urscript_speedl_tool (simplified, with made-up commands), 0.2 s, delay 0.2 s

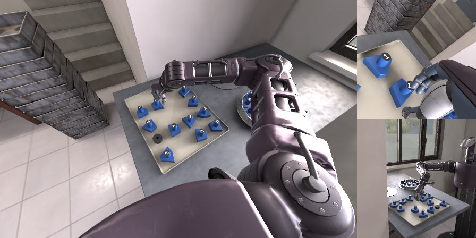R -83 408 365, 1 100 0, -70 1 72, 30, tips 13 18 105, 20 61 105, 6 61 106, -8 34 55, -18 33 50. Base. Head -20 57. Camera 510, 0 84 54, 100 0 0

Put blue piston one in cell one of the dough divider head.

speedl(in_tool([0.098, 0.133, 0.045, -0.04, -0.01, -0.15]), a=5)
rq_move(160)
set_thumb([0.000, 0.000, 0.000])
set_index([0.000, 0.000, 0.000])
set_middle([0.000, 0.000, 0.000])
set_ring([0.000, 0.000, 0.000])
set_little([0.000, 0.000, 0.000])
set_base([0.000, 0.000, 0.00])
set_head([0.00, 0.00])
